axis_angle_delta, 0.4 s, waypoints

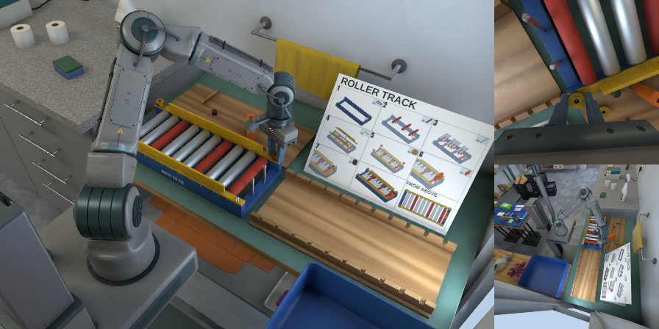R 539 -120 77, 0 0 -100, 34 94 0, 27. Base. Camera -247 -539 912, 59 39 -70, 56 -83 1

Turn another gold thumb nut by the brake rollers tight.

position: -0.1 0.0 0.0; rotation: -0.01 0.05 -1.00 0.8; gripper: 4.2
base: 0.0 0.0 0.0
